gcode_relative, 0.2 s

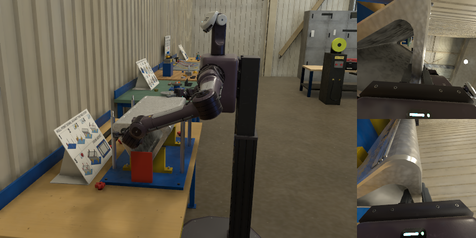R 361 -325 270, 56 83 0, 0 0 100, 22. L 374 262 271, 4 -100 0, 0 0 100, 22. Base. Camera -9 1731 715, 14 -95 -27, -99 -15 2

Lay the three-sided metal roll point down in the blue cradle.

T1 G91 G1 X-0.6 Y1.4 Z-2.4 A0.0 B0.0 C0.0 S0.0
T2 G91 G1 X0.0 Y1.5 Z-2.4 A0.0 B0.0 C0.0 S0.0
M100 (base) 0.1 -0.3 0.0
